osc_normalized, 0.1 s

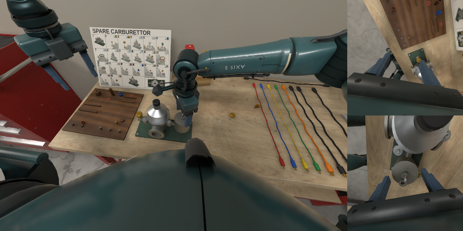R 403 19 925, 0 -1 -100, 89 45 0, 75. L 368 323 1087, 1 0 -100, 81 -58 1, 71. Base. Head 8 53. Camera 103 11 1317, 60 9 -80, 15 -99 0

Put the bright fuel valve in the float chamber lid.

[-0.004, -0.018, 0.110, 0.000, 0.000, 0.000, -0.36, 0.019, 0.003, -0.124, 0.000, 0.000, 0.000, -0.24, 0.000, 0.000, 0.000, 0.000, 0.000]
